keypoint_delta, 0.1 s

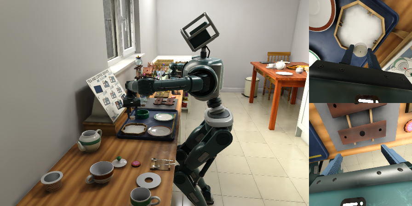R 151 539 1885, 0 100 0, 14 0 99, 110. L -155 570 1391, 0 100 -1, -99 0 -11, 37. Base. Camera 1411, -1 33 95, 100 2 0

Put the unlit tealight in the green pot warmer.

L512502551504500500495500499
